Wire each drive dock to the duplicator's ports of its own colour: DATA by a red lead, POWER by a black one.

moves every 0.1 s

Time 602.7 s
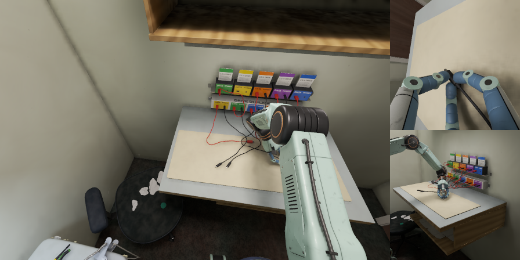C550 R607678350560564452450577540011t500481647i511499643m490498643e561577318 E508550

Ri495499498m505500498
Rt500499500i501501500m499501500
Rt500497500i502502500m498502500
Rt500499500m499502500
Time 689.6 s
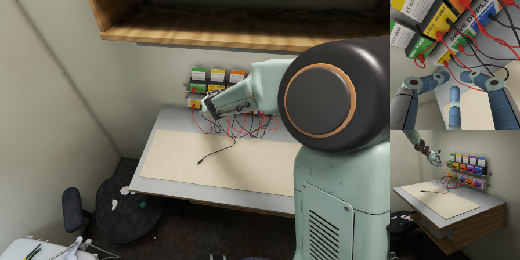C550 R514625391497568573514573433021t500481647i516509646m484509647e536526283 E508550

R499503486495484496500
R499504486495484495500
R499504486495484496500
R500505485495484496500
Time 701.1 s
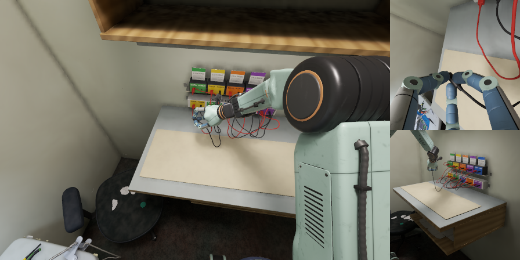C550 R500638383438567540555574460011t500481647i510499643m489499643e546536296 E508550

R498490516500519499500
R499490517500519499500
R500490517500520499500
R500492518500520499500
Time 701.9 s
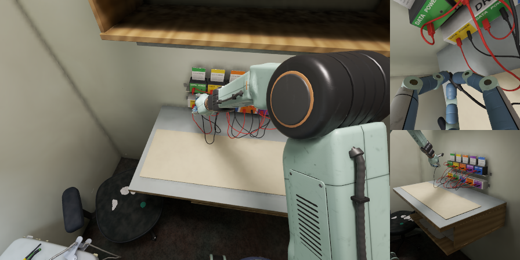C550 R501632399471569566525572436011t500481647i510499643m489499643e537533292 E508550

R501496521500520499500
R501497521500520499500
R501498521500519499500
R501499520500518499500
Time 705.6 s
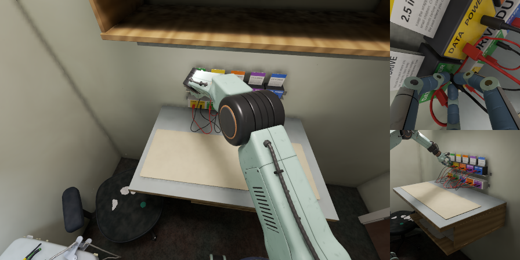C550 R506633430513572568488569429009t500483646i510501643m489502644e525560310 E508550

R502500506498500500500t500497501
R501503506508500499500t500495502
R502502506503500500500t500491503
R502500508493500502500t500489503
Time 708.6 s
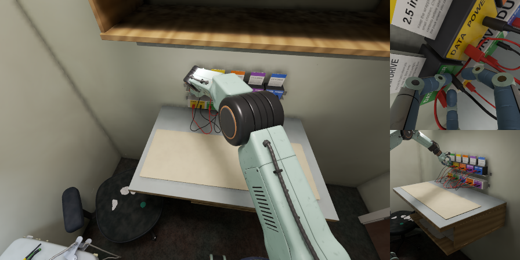C550 R506632431512572568488569429025t500486645i524506642m479506641e525561310 E508550

Rt500483505m495502505
Rt500480505m495502505
Rt500478506i499499501m495502505
Rt500477506m496502503
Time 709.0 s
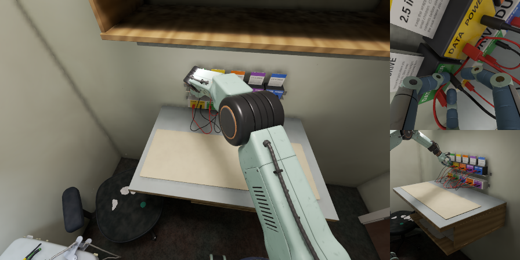C550 R506633430512572568488569429028t500482645i523506644m476507647e525561310 E508550

Rt500477506m497501499
Rt500477506m498500496
R500498504t500499501i497506503m507503501
R500496501m503505502
R499494496i497504502
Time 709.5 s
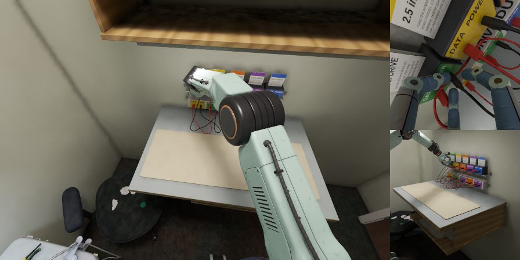C550 R506632430512572568488569429025t500483645i521510646m480510646e525560309 E508550

R498491487t500498501m501501500
R496487478t500504499i495497498m505497498
R495484469t500510496i489494495m512493495
R494485461t500501500i498499500m501499500
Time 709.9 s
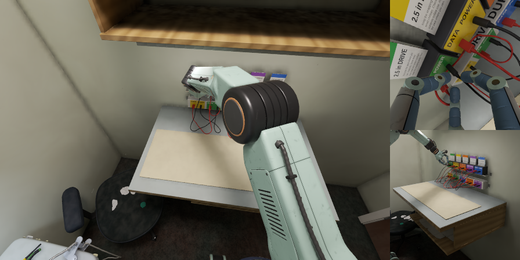C550 R504627421512572568488570429016t500486645i515508645m486508644e525550303 E508550

R493489455499500500500t500495502m498501502
R493493456
R496497473
hold
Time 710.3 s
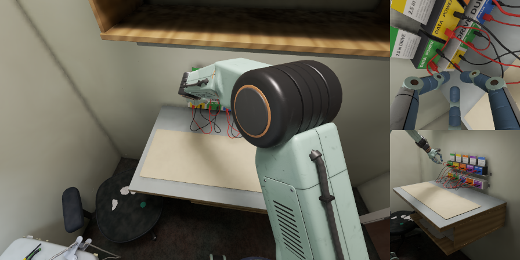C550 R502623405512572568488569429021t500482647i516509646m484509646e526537293 E508550

R500501500
hold
R501500497
R504499485499498499500
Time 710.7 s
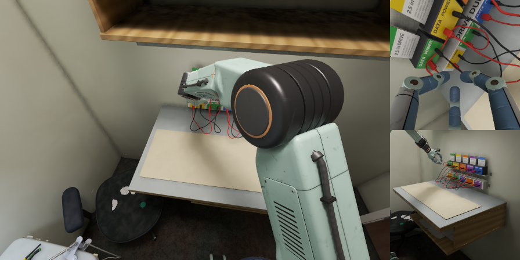C550 R502624404512572568488569429021t500481647i516509646m484509646e526536292 E508550

R508498471498495498500
R512497459497492497500
R515498453496489496500
R519500453496488496500
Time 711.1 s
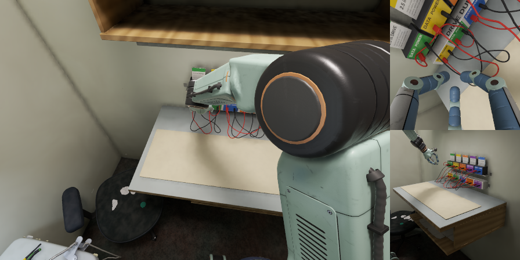C550 R505623391509574567497567426021t500481647i516509646m484509646e531526282 E508550

R524503455495489497500
R533507462495491497500
R540511471495494497500
R544515477495496497500
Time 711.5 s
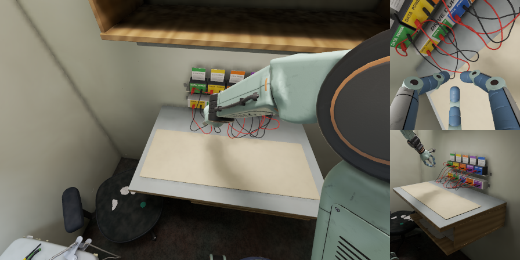C550 R520625371503578563513562422021t500481647i516509646m484509646e539518272 E508550

R546517481495497498500
R547518483495497498500
R548517484495498498500
R547517484495499499500
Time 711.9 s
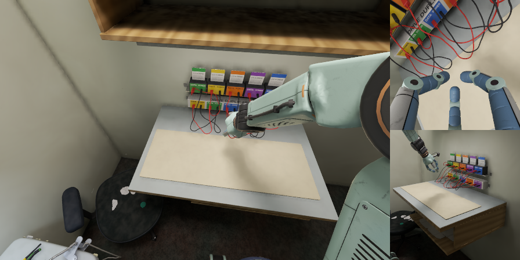C550 R540632363502582557518556419021t500481647i516509646m484509646e546517270 E508550

R547518483496500500500
R547518483496500500500
R548519484496500500500
R548521486497500501500
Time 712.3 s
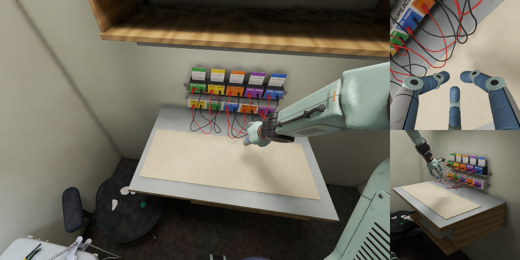C550 R560640356501585552518551416021t500481647i516509646m484509646e554518271 E508550

R546522489498501501500
R545525493498501501500
R544528497498500502500
R544530499498499502500
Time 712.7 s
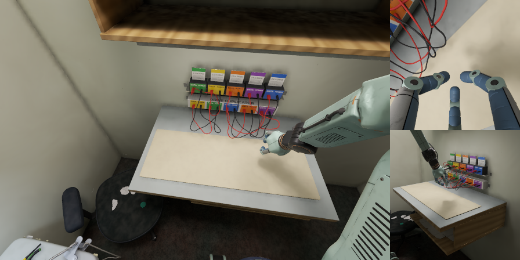C550 R580651353499587550516549414021t500481647i516509646m484509646e565523278 E508550

R544531500499499503500
R541530500500498503500
R539531500500498503500
R533529500501498502500
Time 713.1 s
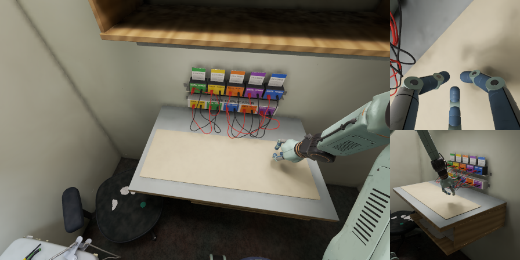C550 R598665352493587549516549414021t500481647i516509646m484509646e580534286 E508550

R526526499501498502500
R519522499
R513519499
R506514499500500500500
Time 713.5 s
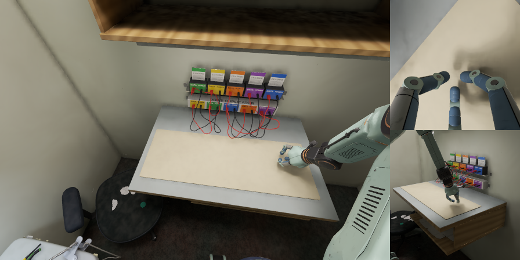C550 R607675352490587549517550415021t500481647i516509646m484509646e588543290 E508550

R502510499
R500507500
R500506500
hold
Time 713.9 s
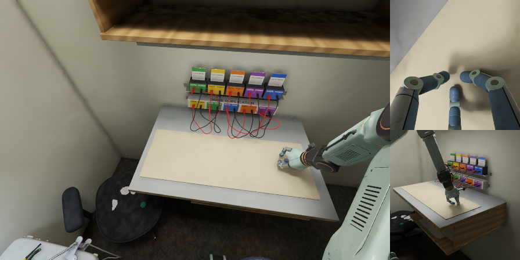C550 R607678352490587549517550415021t500481647i516508646m484508646e590546292 E508550

R500503501
R500502501i501502501m499503501
Ri501503502
Rm499504502
R500502500i501504502
R500503498m499505502
R500503495i502505502
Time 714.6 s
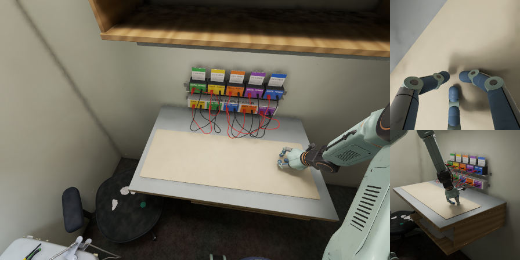C550 R607678352490586549517550415020t500481647i516507646m484507646e590546292 E508550

R501503492m499506502
R502503489i502507502m498507502
R503503486i502508502m498508502
R502503486i502509502m498509502
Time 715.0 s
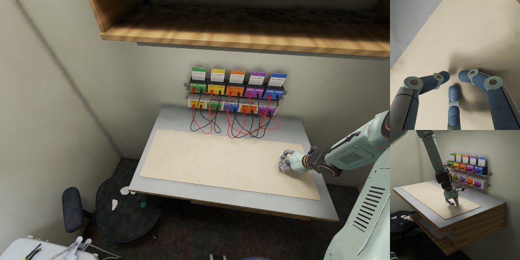C550 R608679348490586550517550415019t500481647i516506646m485506646e591545290 E508550

R502503487
R502503488i503510502m497510503
R502503490i503510502
R501503493i503511502m496511503
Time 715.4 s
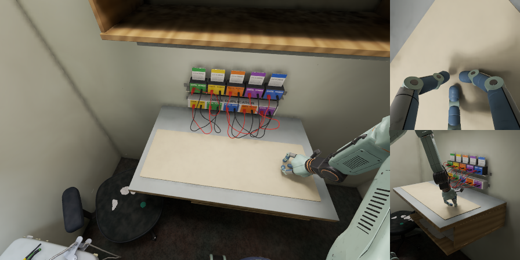C550 R609678344490586550517551416019t500481647i515508646m485507646e593544289 E508550

hold
Ri504510503m496511503
Ri504510503m496511503
Rt500495500i508512503m492514503
R500501499t500484500i521519502m479521501
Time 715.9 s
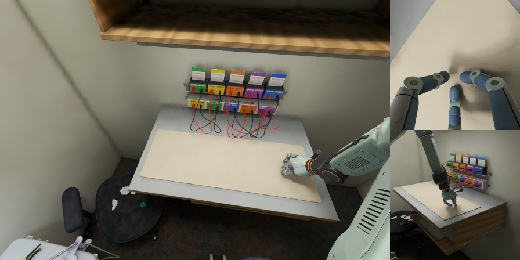C550 R609678343490586550517551415021t500480647i515510646m484509646e593544288 E508550

R500496499t500475499i533525499m467527498
R500488498t500480500i535525498m465527497
R502480498i530520496m470521496
R506468499t500497500i512505498m486507498
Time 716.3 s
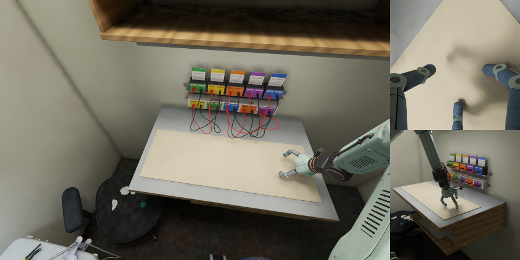C550 R609673343490587549517550415094t500456647i549535645m451536644e590540285 E508550

R510458499i494491502m506491502
R513454498i487487503m513486503
R515456497
R515463497m507494501
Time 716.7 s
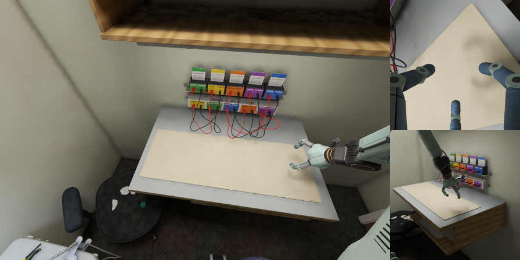C550 R614654342490586549517550415079t500455647i542525647m458526646e586529276 E508550

R513471498i497498500
R509480499m502498500
R505488500i499499500
R502495500
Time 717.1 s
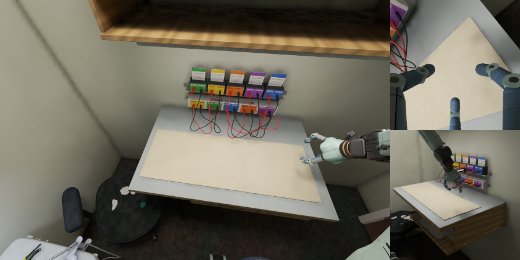C550 R618645341490587549517550415074t500455647i539523647m461523646e584525271 E508550

hold
hold
hold
hold
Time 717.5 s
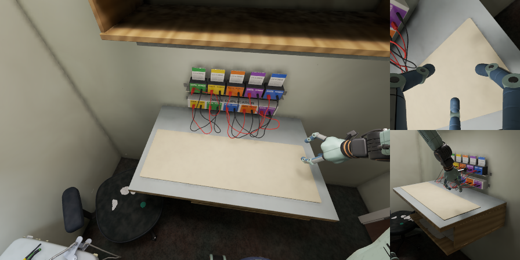C550 R619644341490587549517550415074t500455647i539523647m461522646e583525271 E508550

hold
hold
hold
hold
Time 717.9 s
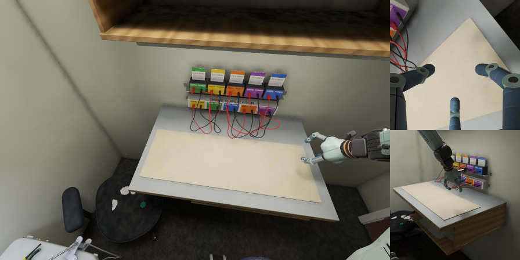C550 R619644341490587549517550415074t500455647i539523647m461522646e583525271 E508550

done
